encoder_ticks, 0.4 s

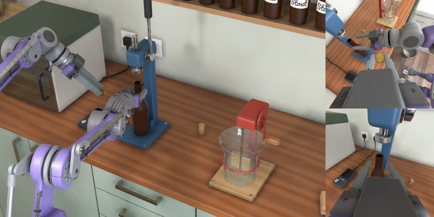R joints -15 19 101 20 13 -23, 698 41 223, 89 33 -33, 35 -94 0, 52. L joints 4 10 70 39 67 -73, 542 76 310, 34 -55 -76, -85 -52 0, 28. Torso joints 293. Camera -552 -908 1264, 67 45 -58, 53 -84 -4
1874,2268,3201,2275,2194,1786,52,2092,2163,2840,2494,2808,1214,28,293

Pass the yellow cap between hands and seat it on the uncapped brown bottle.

1929,2190,3270,2840,2230,1218,52,2092,2162,2839,2493,2808,1214,0,293
